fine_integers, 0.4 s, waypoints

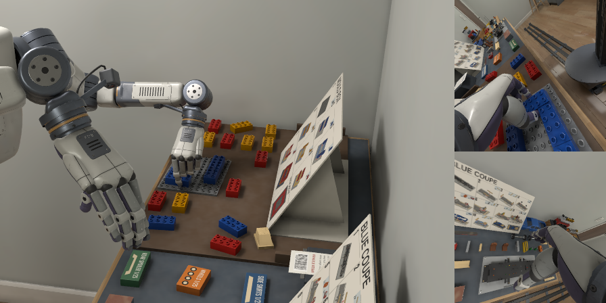R 619 -70 1224, 0 0 -100, 100 0 0, 96, tips 15 -12 123, 21 106 124, 4 106 125, -13 107 122, -28 104 102. L 210 513 893, 0 0 -100, -46 89 0, 14, tips 15 -26 124, 15 -65 124, 7 -45 63, -10 -43 56, -22 -42 51. Base. Camera 1239 -589 1742, -56 70 -45, 77 63 2
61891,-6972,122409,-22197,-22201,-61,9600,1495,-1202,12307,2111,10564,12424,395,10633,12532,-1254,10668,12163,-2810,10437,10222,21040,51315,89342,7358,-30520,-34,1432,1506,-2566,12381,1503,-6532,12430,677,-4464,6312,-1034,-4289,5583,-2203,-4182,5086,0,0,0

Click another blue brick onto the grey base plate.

62126,-6529,122279,-22201,-22206,12,9600,1492,-1200,12307,2112,10562,12425,393,10631,12533,-1256,10666,12164,-2812,10436,10223,20937,51409,88636,7360,-30474,106,25,1616,-3563,12177,1705,-5627,12225,677,-4468,6307,-1044,-4301,5544,-2129,-4106,5168,-3,0,-1
